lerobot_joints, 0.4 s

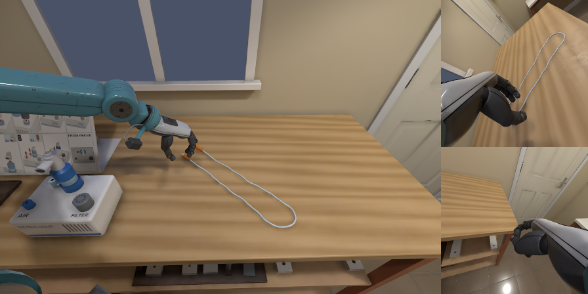R joints 57 110 -60 121 -83 41 -144, 384 -437 142, -2 37 -93, 96 -26 -12, 0, tips 33 78 94, 28 110 121, 5 40 64. L joints -39 110 33 117 89 -34 5, 468 308 112, 4 6 -100, -79 62 1, 32, tips 15 -23 124, 23 -70 126, 7 -70 125. Torso joints 313. Base. Head 24 41. Camera 143 35 496, 69 31 -66, 41 -91 0
{"right_j1.pos": 57.4, "right_j2.pos": 109.5, "right_j3.pos": -60.5, "right_j4.pos": 120.5, "right_j5.pos": -82.7, "right_j6.pos": 41.3, "right_j7.pos": -143.7, "right_grip.pos": 0, "right_thumb_x.pos": 32.8, "right_thumb_y.pos": 77.9, "right_thumb_z.pos": 94.0, "right_index_x.pos": 28.5, "right_index_y.pos": 109.6, "right_index_z.pos": 120.9, "right_middle_x.pos": 5.0, "right_middle_y.pos": 39.8, "right_middle_z.pos": 63.8, "left_j1.pos": -38.5, "left_j2.pos": 110.5, "left_j3.pos": 32.6, "left_j4.pos": 117.4, "left_j5.pos": 89.1, "left_j6.pos": -34.1, "left_j7.pos": 4.6, "left_grip.pos": 33, "left_thumb_x.pos": 14.9, "left_thumb_y.pos": -23.2, "left_thumb_z.pos": 124.4, "left_index_x.pos": 23.4, "left_index_y.pos": -69.9, "left_index_z.pos": 125.9, "left_middle_x.pos": 6.7, "left_middle_y.pos": -70.5, "left_middle_z.pos": 125.3, "t1.pos": 312.6, "forward.pos": 0.0, "left.pos": 0.0, "turn_left.pos": 0.0, "pan.pos": 24.0, "tilt.pos": 41.1}

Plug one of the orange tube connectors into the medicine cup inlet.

{"right_j1.pos": 57.4, "right_j2.pos": 109.5, "right_j3.pos": -60.5, "right_j4.pos": 120.5, "right_j5.pos": -82.7, "right_j6.pos": 41.3, "right_j7.pos": -143.7, "right_grip.pos": 0, "right_thumb_x.pos": 32.8, "right_thumb_y.pos": 77.8, "right_thumb_z.pos": 94.0, "right_index_x.pos": 28.3, "right_index_y.pos": 110.2, "right_index_z.pos": 121.0, "right_middle_x.pos": 5.0, "right_middle_y.pos": 39.8, "right_middle_z.pos": 63.7, "left_j1.pos": -52.9, "left_j2.pos": 120.8, "left_j3.pos": 33.1, "left_j4.pos": 101.0, "left_j5.pos": 84.3, "left_j6.pos": -22.7, "left_j7.pos": 22.6, "left_grip.pos": 33, "left_thumb_x.pos": 14.9, "left_thumb_y.pos": -23.0, "left_thumb_z.pos": 124.4, "left_index_x.pos": 24.0, "left_index_y.pos": -69.2, "left_index_z.pos": 125.3, "left_middle_x.pos": 6.7, "left_middle_y.pos": -70.6, "left_middle_z.pos": 125.3, "t1.pos": 312.8, "forward.pos": 0.0, "left.pos": 0.0, "turn_left.pos": 0.0, "pan.pos": 24.0, "tilt.pos": 41.1}
